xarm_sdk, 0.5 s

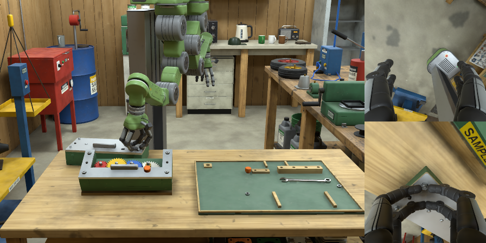R 48 -548 931, -10 6 -99, -52 -85 0, 9, tips 18 -13 131, 18 12 131, -18 6 130, -18 -6 130. L 69 468 978, 0 0 -100, 66 -76 0, 126, tips 18 74 147, 18 -74 147, -18 -74 147, -18 74 147. Base. Camera 633 -1850 1498, -28 91 -31, 96 29 0
right.set_servo_cartesian([47.8, -547.9, 930.6, -180.0, 6.9, -31.5])
right.set_gripper_position(59)
right.move_thumb(17.9, -12.7, 130.8)
right.move_index(18.4, 12.1, 130.6)
right.move_middle(-18.4, 6.2, 129.6)
right.move_ring(-18.4, -5.5, 129.7)
left.set_servo_cartesian([69.3, 467.7, 978.2, -179.9, 0.1, 40.9])
left.set_gripper_position(850)
left.move_thumb(18.4, 74.0, 146.6)
left.move_index(18.4, -74.1, 146.5)
left.move_middle(-18.4, -74.1, 146.5)
left.move_ring(-18.4, 74.1, 146.5)
base.move(0.0, 0.0, 0.0)

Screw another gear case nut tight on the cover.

right.set_servo_cartesian([51.5, -543.4, 929.7, -179.7, 7.2, -46.0])
right.set_gripper_position(0)
right.move_thumb(18.8, -5.7, 126.7)
right.move_index(18.4, 1.3, 124.8)
right.move_middle(-18.4, -1.8, 124.5)
right.move_ring(-18.4, 2.5, 124.7)
left.set_servo_cartesian([69.4, 467.6, 978.3, -179.8, 0.1, 40.9])
base.move(0.2, 0.0, 0.0)
